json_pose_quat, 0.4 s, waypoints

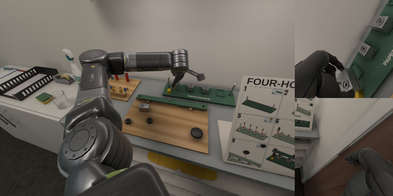R 348 -362 312, 0 0 -100, 100 0 0, 96, tips 15 -12 123, 21 106 124, 4 106 125, -13 107 122, -28 104 102. L 456 534 83, -11 32 -94, -88 -47 -6, 29, tips 16 -16 124, 15 -75 125, 6 -45 62, -10 -43 56, -22 -42 51. Base. Head 62 39. Camera 71 76 494, 31 69 -66, 88 -47 -7
{"right": {"position": [0.348, -0.362, 0.312], "rotation": [0.000, -0.707, -0.707, 0.000], "gripper": 0.096, "thumb": [0.015, -0.012, 0.123], "index": [0.021, 0.106, 0.124], "middle": [0.004, 0.106, 0.125], "ring": [-0.013, 0.107, 0.122], "little": [-0.028, 0.104, 0.102]}, "left": {"position": [0.456, 0.534, 0.083], "rotation": [0.113, -0.847, 0.503, 0.132], "gripper": 0.029, "thumb": [0.016, -0.016, 0.124], "index": [0.015, -0.075, 0.125], "middle": [0.006, -0.045, 0.062], "ring": [-0.010, -0.043, 0.056], "little": [-0.022, -0.042, 0.051]}, "base": [0.000, 0.000, 0.000], "head": [1.085, 0.684]}

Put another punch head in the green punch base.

{"right": {"position": [0.348, -0.363, 0.311]}, "left": {"position": [0.487, 0.562, 0.071], "rotation": [0.104, -0.900, 0.393, 0.153], "gripper": 0.014, "thumb": [0.017, -0.040, 0.119], "index": [0.018, -0.053, 0.119], "middle": [0.006, -0.045, 0.063], "little": [-0.021, -0.041, 0.051]}, "head": [1.082, 0.683]}
